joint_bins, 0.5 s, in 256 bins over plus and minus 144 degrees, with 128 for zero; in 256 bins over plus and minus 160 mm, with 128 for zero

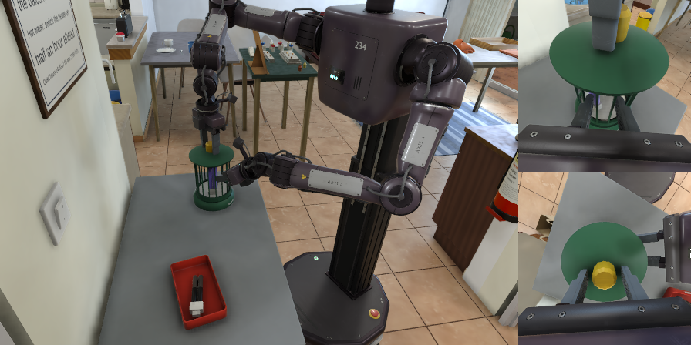R joints 106 52 -115 110 -75 5 139, 446 -240 209, -1 0 -100, -13 99 0, 50. L joints 24 14 -58 91 -33 -24 -151, 429 -189 120, 24 -80 -56, -96 -28 -1, 34. Torso joints 844. Base. Camera 864 635 746, -48 -68 -55, -83 56 3

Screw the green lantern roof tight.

133 129 128 130 126 131 127 117 126 134 130 135 126 128 130 77 128 128 128 128
